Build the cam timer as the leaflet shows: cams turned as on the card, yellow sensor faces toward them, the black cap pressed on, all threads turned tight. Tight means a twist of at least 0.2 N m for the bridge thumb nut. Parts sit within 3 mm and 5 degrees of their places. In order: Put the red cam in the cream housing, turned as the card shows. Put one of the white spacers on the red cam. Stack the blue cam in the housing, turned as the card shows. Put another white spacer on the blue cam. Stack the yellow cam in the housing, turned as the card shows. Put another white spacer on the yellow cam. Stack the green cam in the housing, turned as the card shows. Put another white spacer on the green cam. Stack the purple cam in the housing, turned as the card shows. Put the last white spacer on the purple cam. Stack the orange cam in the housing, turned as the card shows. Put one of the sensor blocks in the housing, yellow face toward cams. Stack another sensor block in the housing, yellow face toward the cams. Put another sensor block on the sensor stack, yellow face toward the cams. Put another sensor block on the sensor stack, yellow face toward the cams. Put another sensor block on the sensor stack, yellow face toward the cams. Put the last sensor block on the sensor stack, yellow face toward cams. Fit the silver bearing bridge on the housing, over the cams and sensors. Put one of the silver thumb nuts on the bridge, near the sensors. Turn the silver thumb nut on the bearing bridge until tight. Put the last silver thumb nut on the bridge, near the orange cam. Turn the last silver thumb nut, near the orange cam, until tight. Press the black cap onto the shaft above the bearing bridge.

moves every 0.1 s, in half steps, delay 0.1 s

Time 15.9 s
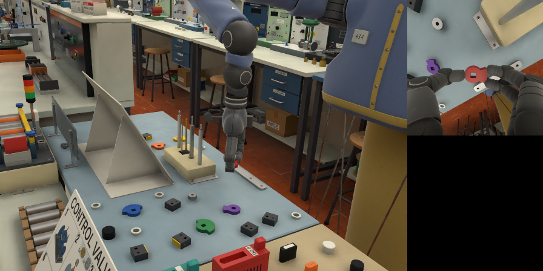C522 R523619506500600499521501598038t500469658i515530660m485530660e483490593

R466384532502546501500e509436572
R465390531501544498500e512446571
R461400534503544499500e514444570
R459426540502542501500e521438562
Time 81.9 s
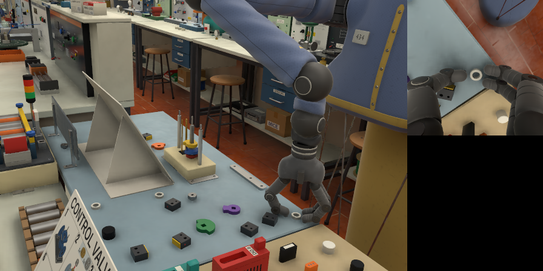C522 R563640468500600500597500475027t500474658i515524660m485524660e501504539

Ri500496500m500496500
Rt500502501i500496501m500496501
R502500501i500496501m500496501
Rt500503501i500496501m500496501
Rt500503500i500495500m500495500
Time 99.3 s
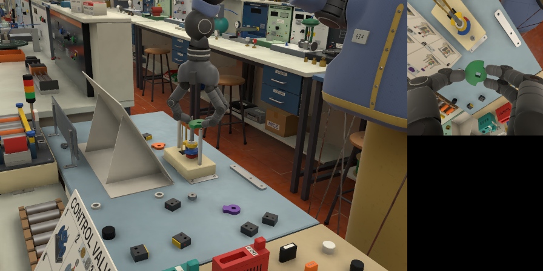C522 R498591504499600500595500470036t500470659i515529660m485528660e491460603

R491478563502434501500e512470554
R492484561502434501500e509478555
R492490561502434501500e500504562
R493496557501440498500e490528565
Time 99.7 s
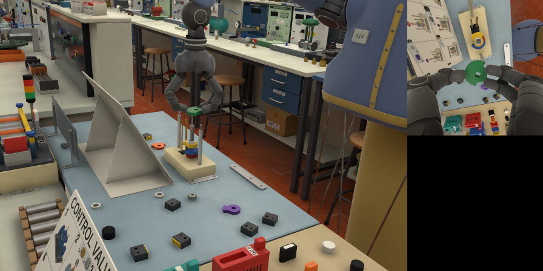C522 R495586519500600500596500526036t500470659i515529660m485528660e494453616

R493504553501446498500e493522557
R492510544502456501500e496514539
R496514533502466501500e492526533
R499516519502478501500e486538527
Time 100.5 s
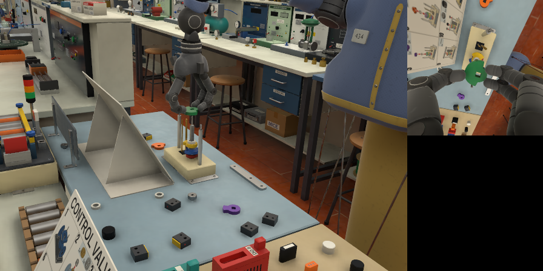C522 R492591532500600500575500567036t500470659i515529660m485528660e490463632

hold
R506500496500496500500
R506504496500494500500
R504506495
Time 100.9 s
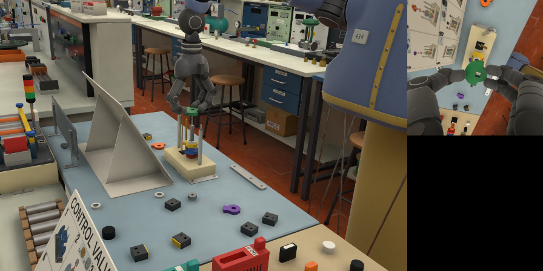C522 R493591532500600500574500567036t500470659i515529660m485528660e490463632

R503504497
R503506499
R504510501
R504516501
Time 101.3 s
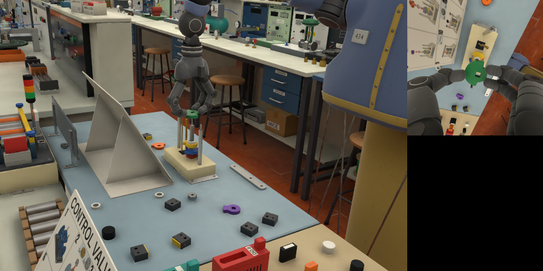C522 R493594531500600500573500568036t500470659i515529660m485528660e490464631

R503520499
R503522499
R503518499
R503512499499498502500
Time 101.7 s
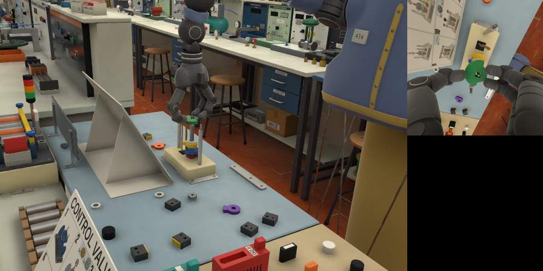C522 R493598531500600500573500568036t500470659i515529660m485528660e489467630

R503510499
R504508501
R504510501
R503516499
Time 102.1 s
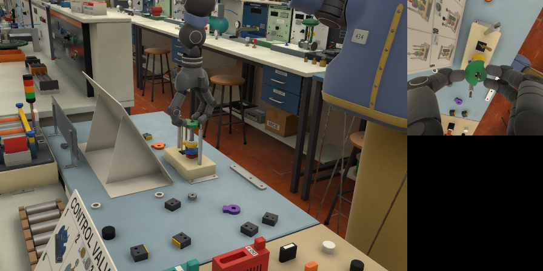C522 R493601532500600500572500569036t500470659i515529660m485528660e488469629

R503526499e493518489
R504538500e492522488
R504542500
R504534500
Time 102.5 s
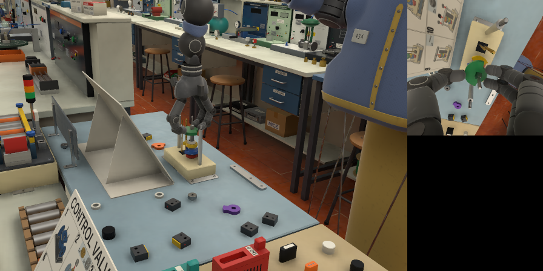C522 R492608532500600500572500569036t500470659i515529660m485528660e487472628

R504522500
R504512500
R504506500
R504502500
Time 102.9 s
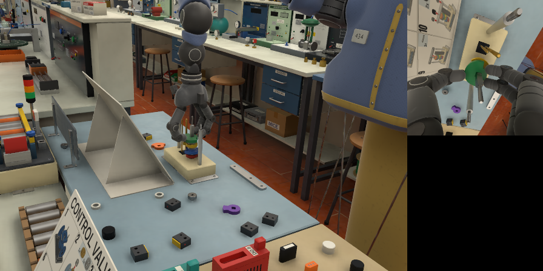C522 R492613532500600500572500569036t500470659i515528660m485528660e485476627

hold
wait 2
Rt500504499i500497499m500497499
Rt500501500i500499500m500499500
Rt500498500i500502500m500502500
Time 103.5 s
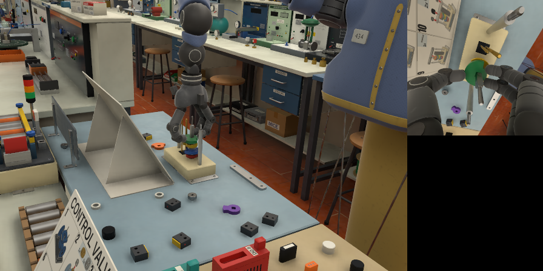C522 R492614532500600500572500569036t500470659i515528660m485528660e485476626

Rt500497500i500503500m500503500
Rt500495500i500505500m500505500
Rt500495500i500505500m500506500
Rt500497500m500504500
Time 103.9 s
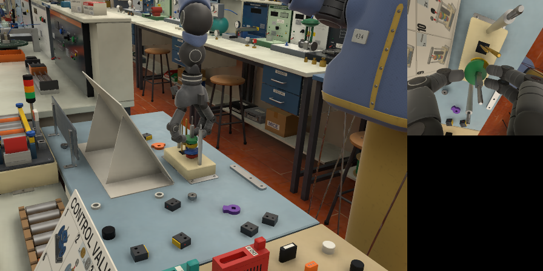C522 R493614532500600500572500569040t500467659i515530660m485530660e485476626

hold
hold
hold
R503490499
R503474499
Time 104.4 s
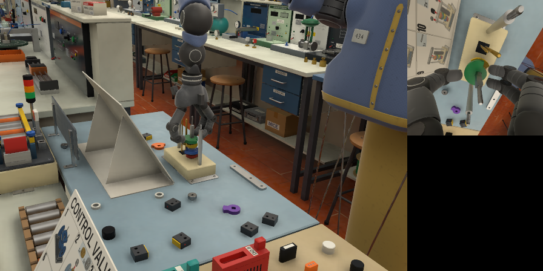C522 R493614532500600500572500569048t500464659i515535660m485534660e485476626

R503452499
R503432499e515462512
R501418496
R501414492
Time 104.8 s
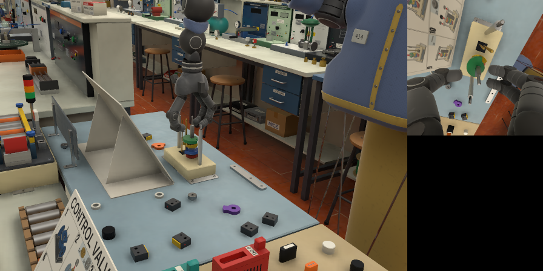C522 R493602532500600500572501569048t500464659i515535660m485534660e487470629

R497426480503502499500
R488446459
R479466432500504500500e502484443
R472484410500506500500e499492418
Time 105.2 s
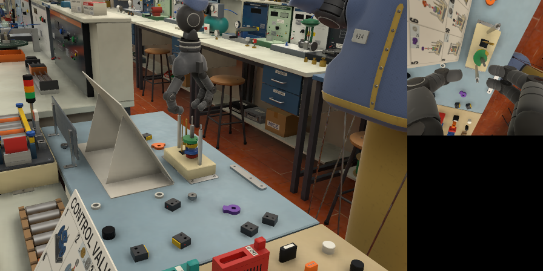C522 R491589525500600500573500568048t500464659i515535660m485534660e490462627

R466494397500508500500e496504402
R463496390499510502500
R456498389499512502500
R447498392499516502500
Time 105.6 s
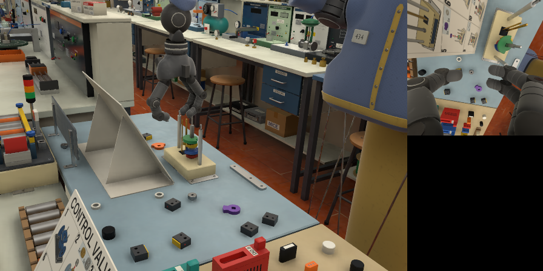C522 R482587503500600501578499563048t500464659i515535660m485534660e490462607

R435502400499518502500e505524401
R423506411499520502500e506530404
R413512420499524504500e506538410
R405516428499528504500e507546413
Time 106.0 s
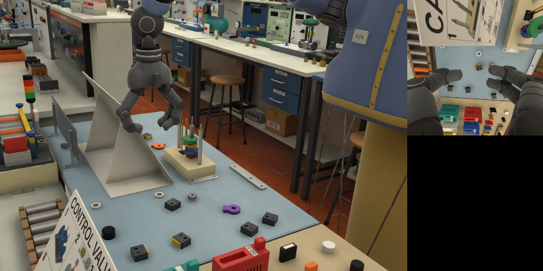C522 R467589482501600501586498551048t500464659i515535660m485534660e491466584

R404526438499532504500e507558415
R405538451499538504500e505570419
R412554467499544504500
R425568482499552504500
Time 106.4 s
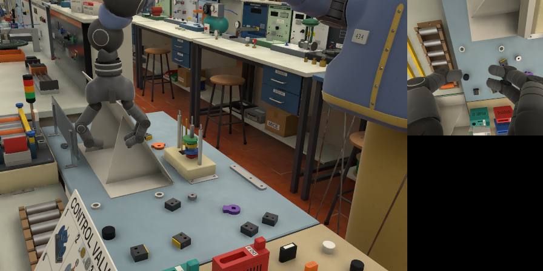C522 R446596469502600501596498528048t500464659i515535660m485534660e493477565

R443578498500558504500
R462584511500564504500
R477584517500564504500
R486582520500560504500
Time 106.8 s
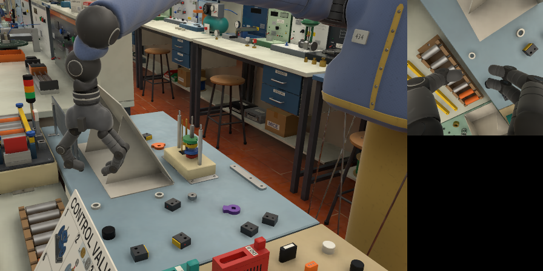C522 R434613468501600501599499483048t500464659i515535660m485534660e492495557

R496574516499548504500
R500566511499534502500
R502550507499520502500
R503534503499510502500
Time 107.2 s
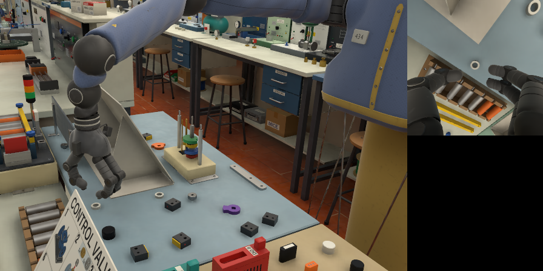C522 R433627471501600500589500454048t500464659i515535660m485534660e490509559

R501516503
R504506501
hold
hold
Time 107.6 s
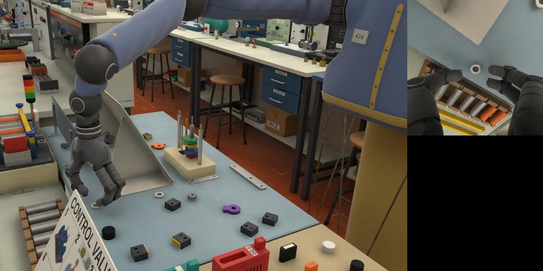C522 R433633472500600500587500450048t500464659i515535660m485534660e490513560

hold
R504500500t500505500i500495500m500495500
R504504501
R504508501i500495500m500495500
R504510501t500505500i500495500m500495500e508510486
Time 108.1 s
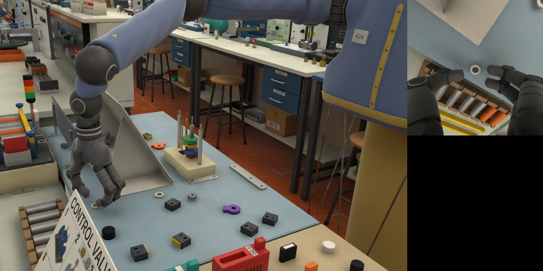C522 R433634472500600500587500450040t500468659i515531660m485531660e489513560

R504510501t500503499i500499499m500499499
R504510501t500503500i500497500m500498500
R504512501t500501499i500498499m500498499
R502510501t500503498i500496499m500496499
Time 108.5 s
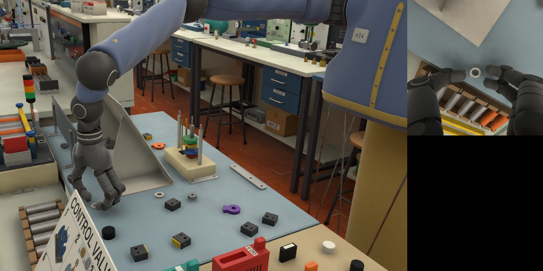C522 R433637472500600500587500451034t500471659i515528660m485528660e490514559

R502510501t500500499i500499500m500499500
R502508501t500503499i500497499m500497499
R502504501t500499501i500501501m500501501
R504502501
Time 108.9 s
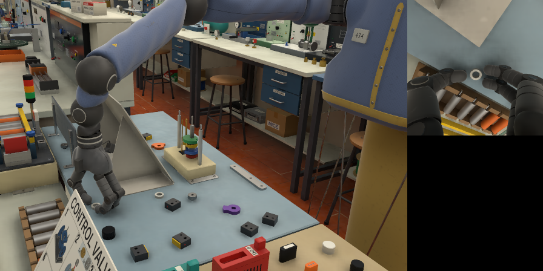C522 R433639472500600500587500451030t500473657i515525659m485526659e490516559

hold
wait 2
Ri500501501m500502501
Rt500504501i500497501m500497501
Rt500505501i500496501m500496501
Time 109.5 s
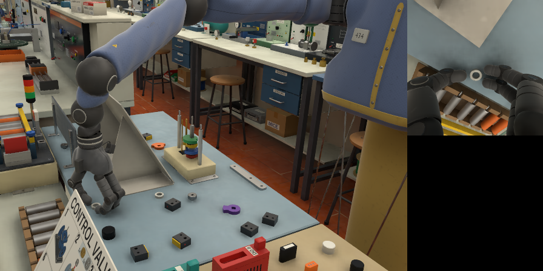C522 R433640472500600500587500450031t500472658i515526660m485526660e490516559

Ri500495500m500495500
Rt500504500i500495500m500495500
Rt500503500i500495500m500495500
Ri500495500m500495500
